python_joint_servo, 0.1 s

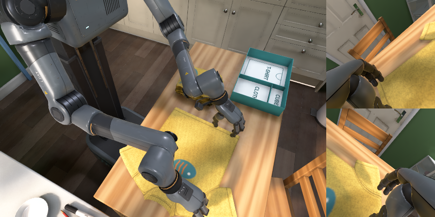R joints 21 16 -7 79 14 -61 7, 658 -274 854, 0 0 -100, 100 7 0, 55, tips 17 11 124, 27 82 125, 6 82 125, -16 82 121. L joints 33 13 -46 75 2 -65 57, 642 37 850, 0 -1 -100, -100 -5 0, 54, tips 17 -12 124, 27 -82 125, 6 -82 125, -16 -83 121. Torso joints 735. Base. Camera 683 -441 1541, -35 49 -80, 83 56 -1
right.servo_j([0.360, 0.272, -0.130, 1.386, 0.237, -1.056, 0.129])
right.gripper.move(0.055)
right.move_thumb(0.017, 0.011, 0.124)
right.move_index(0.027, 0.082, 0.125)
right.move_middle(0.006, 0.082, 0.125)
right.move_ring(-0.016, 0.082, 0.121)
left.servo_j([0.567, 0.231, -0.796, 1.309, 0.035, -1.137, 0.995])
left.gripper.move(0.054)
left.move_thumb(0.017, -0.012, 0.124)
left.move_index(0.027, -0.082, 0.125)
left.move_middle(0.006, -0.082, 0.125)
left.move_ring(-0.016, -0.083, 0.121)
torso.move(0.735)
base.move(0.000, 0.000, 0.000)

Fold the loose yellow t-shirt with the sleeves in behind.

right.servo_j([0.360, 0.265, -0.137, 1.338, 0.233, -1.007, 0.126])
right.move_index(0.027, 0.083, 0.125)
left.servo_j([0.567, 0.229, -0.818, 1.260, 0.030, -1.089, 1.018])
left.move_index(0.027, -0.083, 0.125)
